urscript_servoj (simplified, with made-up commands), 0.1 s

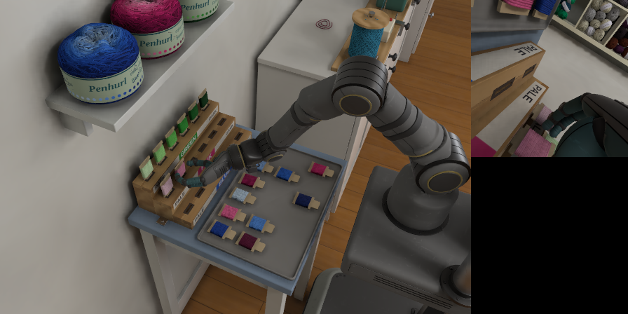R joints -21 41 -19 116 -38 -64 -54, 590 132 98, 96 2 -27, -1 100 2, 39, tips 13 14 105, 18 65 105, 4 65 105. Torso joints 541. Base. Camera 184 726 922, 28 -61 -74, -91 -42 0
servoj([-0.3630, 0.7084, -0.3240, 2.0167, -0.6673, -1.1180, -0.9437])
rq_move(132)
set_thumb([0.013, 0.014, 0.105])
set_index([0.018, 0.065, 0.105])
set_middle([0.004, 0.065, 0.105])
set_torso([0.541])
set_base([0.000, 0.000, 0.0000])

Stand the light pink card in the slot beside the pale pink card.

servoj([-0.3623, 0.5834, -0.3357, 2.0589, -0.8812, -0.9524, -0.6982])
rq_move(120)
set_thumb([0.013, 0.012, 0.105])
set_index([0.018, 0.067, 0.105])
set_middle([0.004, 0.067, 0.105])
set_base([0.000, 0.000, 0.0003])
